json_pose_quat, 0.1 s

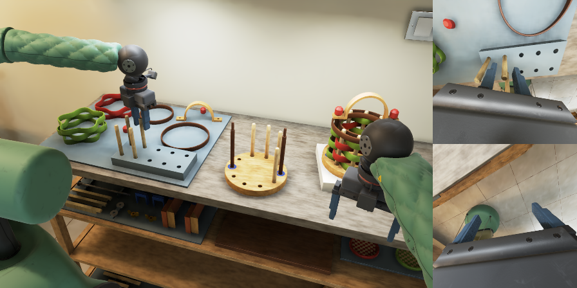R 524 -486 138, 0 0 -100, 0 -100 0, 110. L 608 208 128, 0 0 -100, -13 -99 0, 34. Camera -93 -517 718, 70 44 -57, 53 -85 -1
{"right": {"position": [0.524, -0.486, 0.138], "rotation": [0.000, 1.000, 0.000, -0.001], "gripper": 0.110}, "left": {"position": [0.608, 0.208, 0.128], "rotation": [0.002, -0.998, 0.065, 0.001], "gripper": 0.034}}

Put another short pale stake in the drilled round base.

{"left": {"position": [0.608, 0.207, 0.128], "rotation": [0.001, -0.998, 0.065, -0.002], "gripper": 0.000}}
